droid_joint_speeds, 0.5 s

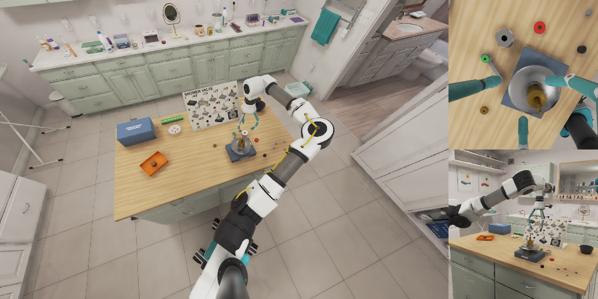R joints 37 126 -47 85 -60 86 16, 267 -674 1096, 0 1 -100, -70 71 1, 72, tips 0 -43 200, 36 21 199, -37 21 200. Torso joints 328. Base. Head -59 58. Camera 54 -69 1838, 27 -45 -85, -85 -52 0

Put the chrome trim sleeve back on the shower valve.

[-0.08, -0.37, -0.14, -0.42, -0.13, -0.19, -0.54, 0.59, 0.000, 0.000, 0.000, 0.000, 0.000, 0.000, 0.000, 0.000, 0.000, 0.000, 0.000, 0.000, 0.000, 0.00, 0.00]
